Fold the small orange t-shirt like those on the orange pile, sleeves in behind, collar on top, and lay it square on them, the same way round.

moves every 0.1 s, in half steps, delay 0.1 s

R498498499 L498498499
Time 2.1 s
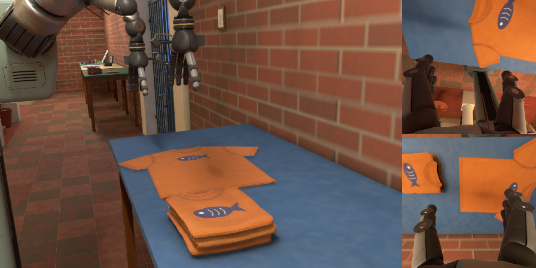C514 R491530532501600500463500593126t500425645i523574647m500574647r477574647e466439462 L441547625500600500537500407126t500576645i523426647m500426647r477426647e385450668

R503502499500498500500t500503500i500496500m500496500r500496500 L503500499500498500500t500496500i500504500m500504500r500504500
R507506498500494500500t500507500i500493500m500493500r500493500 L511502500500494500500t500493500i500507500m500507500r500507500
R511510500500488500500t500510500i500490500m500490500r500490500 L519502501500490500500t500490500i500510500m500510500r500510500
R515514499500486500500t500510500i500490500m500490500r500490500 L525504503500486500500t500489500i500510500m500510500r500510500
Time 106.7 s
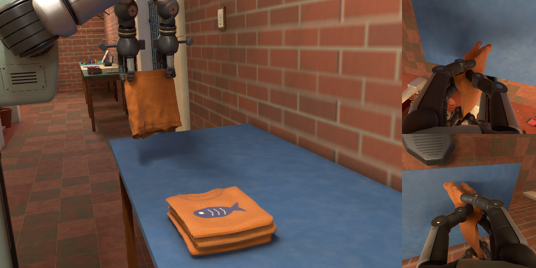C514 R439531590492597524469475592003t500500639i523494639m500520649r477507645e475453508 L471532601492597523532524408003t500501639i523503640m500481648r477490645e413428613

B500440500
B500435501
B500433500
B500430500
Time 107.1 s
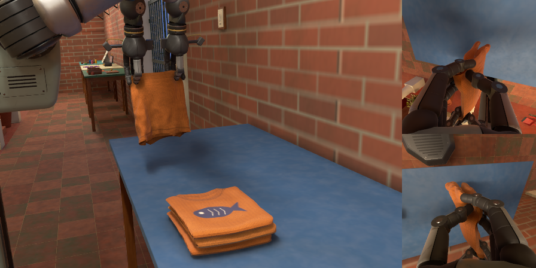C514 R448531569492597524468475592003t500500639i523494639m500520649r477507645e485453484 L480532580492597523532524408003t500501639i523503640m500481648r477490645e422428590

B500429500
B500428500
B500431500
B500432500
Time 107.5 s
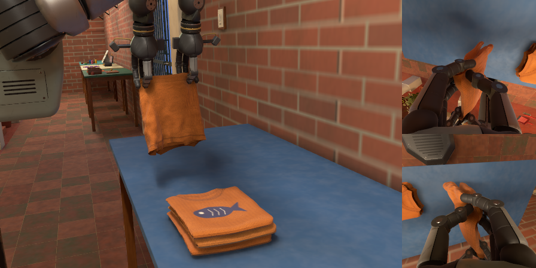C514 R461531536492597524469475592003t500500639i523494639m500520649r477507645e496453456 L493532547492597523532525409003t500501639i523503640m500481648r477491645e434428561

B500434501
B500439501
B500443500
B500448500
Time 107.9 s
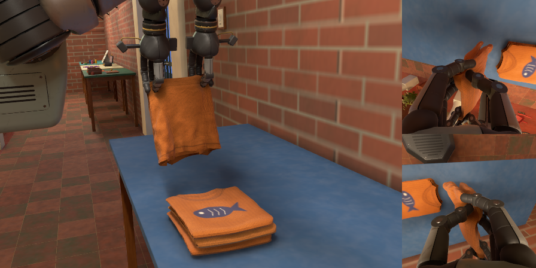C514 R470531513492597524468475591003t500500639i523494639m500520649r477507645e507453430 L502532524492597523532525409003t500501639i523503640m500481648r477491645e444428535

B500455500
B500463500
B500469500
B500476500
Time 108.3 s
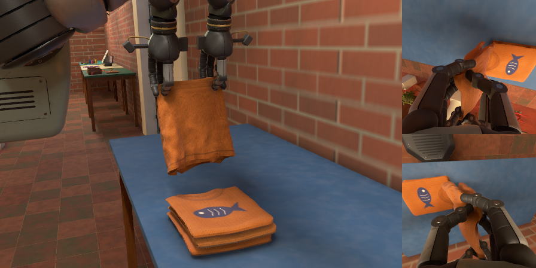C514 R478531493492597524468475591003t500500639i523494639m500520649r477507645e514453411 L510532504492597523532525409003t500501639i523503640m500481648r477491645e452428516

B500484500
hold
hold
hold
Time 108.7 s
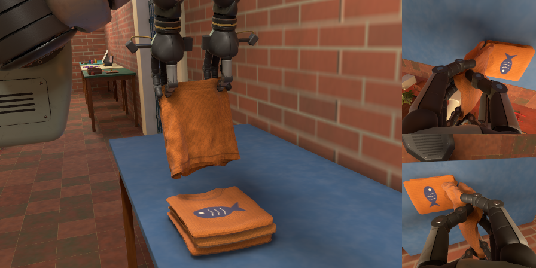C514 R480531487492597524468475591003t500500639i523494639m500520649r477507645e517453404 L513532498492597523532525409003t500501639i523503640m500481648r477491645e455428509

hold
hold
hold
hold
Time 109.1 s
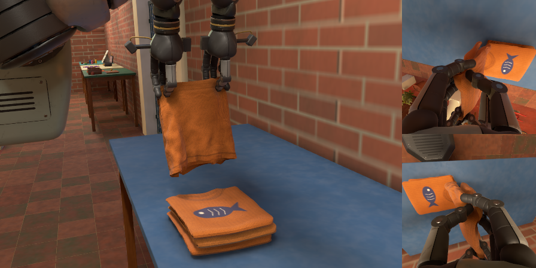C514 R480531489492597524468475592003t500500639i523494639m500520649r477507645e517453405 L512532500492597523532524409003t500501639i523503640m500481648r477491645e454428510

hold
hold
R498498499 L498498499500500500500
hold
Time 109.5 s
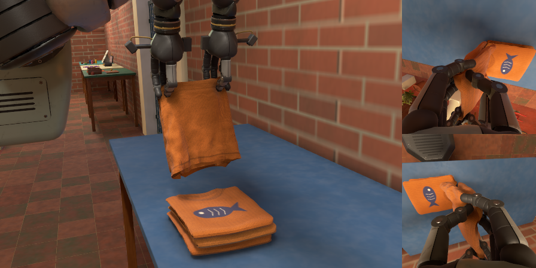C514 R480531488492597524468475592003t500500639i523494639m500520649r477507645e517453404 L512532499492597523532524409003t500501639i523503640m500481648r477491645e454428510

hold
hold
hold
R497500497
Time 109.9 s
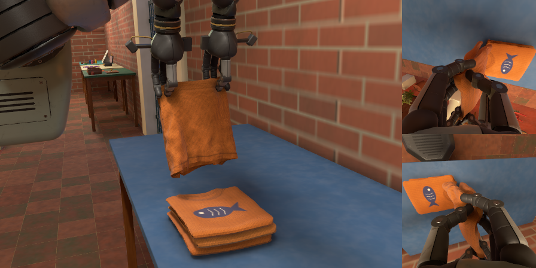C514 R480531488492597524468475591003t500500639i523494639m500520649r477506645e517453404 L512532499492597523532524409003t500501639i523503640m500481648r477491645e454428510

hold
hold
hold
hold
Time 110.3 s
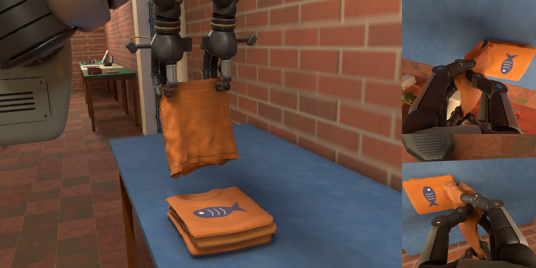C514 R480531488492597524468475591003t500500639i523494639m500520649r477506645e517453404 L512532500492597523532524409003t500501639i523503640m500481648r477491645e454428510

hold
hold
hold
hold
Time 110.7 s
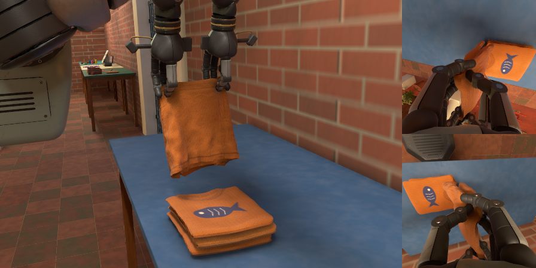C514 R480531488492597524468475591003t500500639i523494639m500520649r477506645e517453404 L512532500492597523532524409003t500501639i523503640m500481648r477491645e454428510

hold
hold
hold
hold
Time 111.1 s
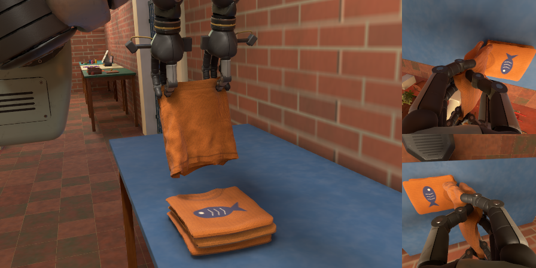C514 R480531488492597524468475591003t500500639i523494639m500520649r477506645e517453404 L512532500492597523532524409003t500501639i523503640m500481648r477491645e454428510

hold
hold
hold
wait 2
R495502502 L497500503
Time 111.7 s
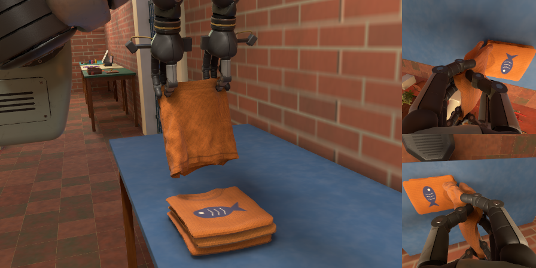C514 R480531488492597524468475591003t500500639i523494639m500520649r477506645e517453404 L512532500492597523532524409003t500501639i523503640m500481648r477491645e454428510

R490504509502500501500 L492504510502500501500
R488506515 L490506515
R487508517504500501500 L489508517504500501500
R485512518 L487512518
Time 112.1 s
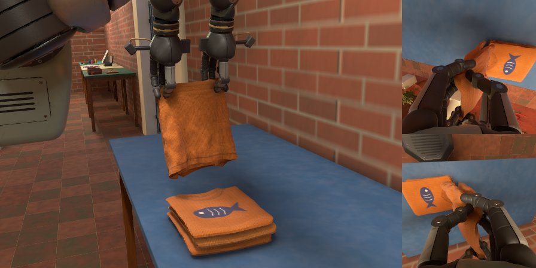C514 R479532491492597525468474591003t500500639i523494639m500520649r477506645e516454406 L511533502491597524532525409003t500501639i523503640m500481648r477491645e454428511

R485514518504500501500 L487514518504500500500
R484516520506502500500 L486516520506500500500e507516515
R482520519506502500500 L486520520506500502500e510524523
R482526519506500502500 L484524520506500502500e512524519
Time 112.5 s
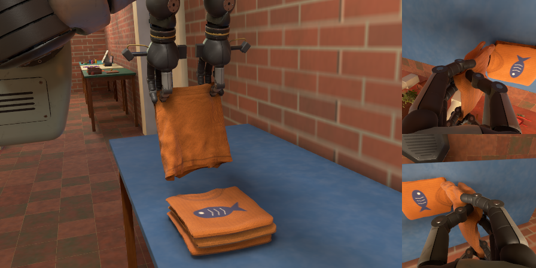C514 R476535495491596527469471591003t500500639i523494639m500520649r477506645e516457409 L508536506491596527532528410003t500501639i523503640m500481648r477491645e454430513

R483528517507500503500 L485526518506500502500
R484534515507500503500 L486532514506500502500
R483538511506500502500 L485538511507500503500
R482542508506500502500 L486542510507502503500
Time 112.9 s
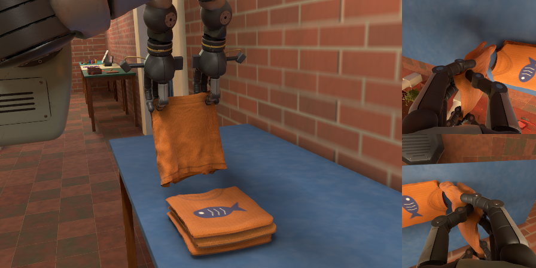C514 R473541500490594531469467589003t500500639i523494639m500520649r477506645e516462412 L505542511489595530532532411003t500501639i523503640m500481648r477491645e456434517

R483544504506500502500 L489542507506502500500
R491536495 L495534496
R498524482e513512488 L502522484
R505516464e518504475 L509514465500500500500
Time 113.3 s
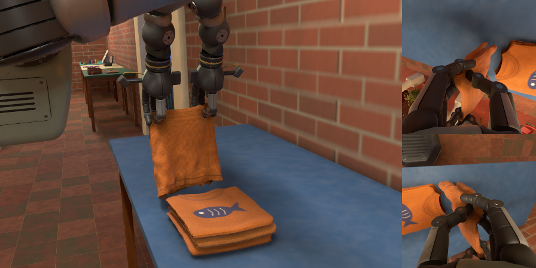C514 R471551501489593534469464588003t500500639i523494639m500520649r477506645e517468414 L503552512488593534531536412003t500501639i523503640m500481648r477491645e460438517

R513512449 L515510450
R516512446 L518510447498500499500
R515512450498500499500 L518510451
R513512456 L516510457498500499500
